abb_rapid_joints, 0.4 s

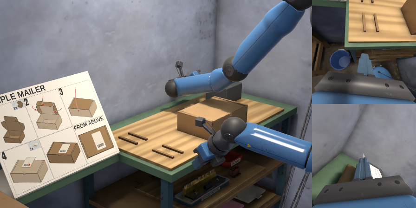R joints 37 31 40 -90 -90 -116, 348 -701 962, -61 -79 1, -56 44 70, 0. L joints -24 -19 118 19 -61 151, 392 5 883, 44 -51 -74, -76 -65 0, 0. Torso joints 726. Base. Camera 425 1470 1606, 6 -94 -34, -100 -7 0
T_ROB_R: MoveAbsJ [37.4,31.2,39.9,-90.5,-90.4,-115.7], vmax, fine, tool0;
T_ROB_R: g_MoveTo 0.0;
T_ROB_L: MoveAbsJ [-24.3,-19.3,118.3,19.2,-61.0,150.9], vmax, fine, tool0;
T_ROB_L: g_MoveTo 0.0;
Set_torso [725.5];
Set_base [0.0,0.0,0.0];

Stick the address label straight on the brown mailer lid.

T_ROB_R: MoveAbsJ [37.5,29.4,45.2,-90.4,-90.3,-119.2], vmax, fine, tool0;
T_ROB_R: g_MoveTo 0.1;
Set_base [-0.2,0.1,0.0];
